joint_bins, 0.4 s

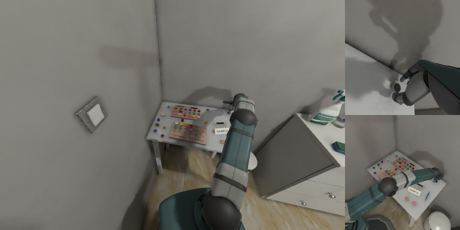R joints 37 62 50 31 0, 690 -448 28, 0 0 -100, 80 -59 0, 21, tips 15 22 124, 16 72 125, 6 44 74. Torso joints 529. Base. Camera 23 160 687, 72 -11 -68, -15 -99 0

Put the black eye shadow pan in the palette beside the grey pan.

128 131 128 125 128 36 128 132 128 128 123 128 128 128 128 128 128 128 128
